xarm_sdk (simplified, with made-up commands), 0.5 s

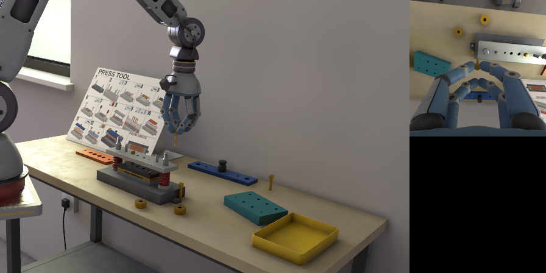R 764 -8 1000, 0 -1 -100, -50 86 -1, 6, tips 19 -11 147, 18 11 147, -18 7 146, -18 -5 146. Camera 214 -1160 1308, 46 85 -25, 89 -46 8
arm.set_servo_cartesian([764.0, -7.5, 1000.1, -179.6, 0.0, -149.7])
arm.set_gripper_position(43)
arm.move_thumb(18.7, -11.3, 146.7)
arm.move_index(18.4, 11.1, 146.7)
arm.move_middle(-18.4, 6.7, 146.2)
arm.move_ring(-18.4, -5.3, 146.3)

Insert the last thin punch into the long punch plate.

arm.set_servo_cartesian([713.8, 70.4, 968.3, -179.7, 0.0, -117.9])
arm.set_gripper_position(0)
arm.move_thumb(18.7, -6.0, 144.7)
arm.move_index(18.4, 3.5, 143.8)
arm.move_middle(-18.4, 0.6, 143.4)
arm.move_ring(-18.4, 0.9, 143.4)
